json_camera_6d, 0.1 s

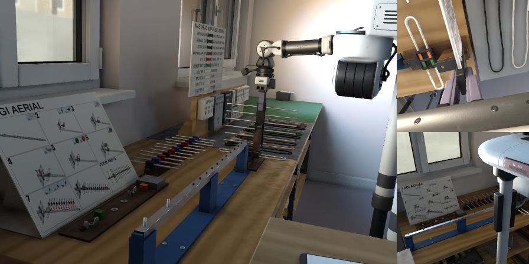R 246 -96 1530, -6 98 21, 35 -18 92, 11. Base. Camera 410, 6 -98 -21
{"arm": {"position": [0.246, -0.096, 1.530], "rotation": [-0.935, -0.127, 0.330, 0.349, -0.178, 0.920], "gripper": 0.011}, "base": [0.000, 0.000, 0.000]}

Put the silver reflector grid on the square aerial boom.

{"arm": {"position": [0.249, -0.138, 1.521], "rotation": [-0.935, -0.127, 0.330, 0.349, -0.177, 0.920], "gripper": 0.000}, "base": [0.000, 0.000, 0.000]}
